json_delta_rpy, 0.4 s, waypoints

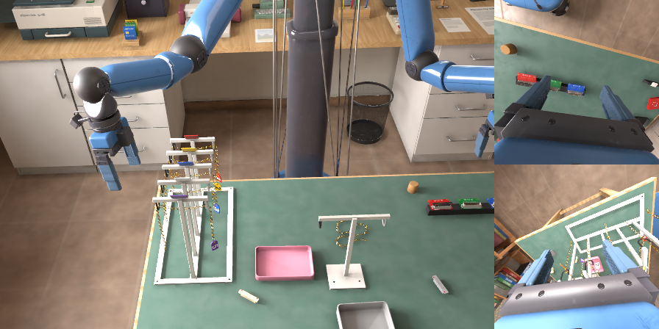R 614 -564 293, 16 13 -98, -95 30 -12, 94. L 464 432 155, 0 0 -100, 0 100 0, 94. Base. Camera 1489 -307 1055, -75 3 -66, 6 100 -3

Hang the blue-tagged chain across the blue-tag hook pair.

{"right": {"position": {"x": 35.3, "y": 5.7, "z": 73.8}, "rotation": {"roll": -6.1, "pitch": 8.7, "yaw": -9.1}}, "left": {"position": {"x": 0.0, "y": 0.5, "z": -0.2}}, "base": {"forward": 0.0, "left": 0.1, "turn_left": 0.0}}
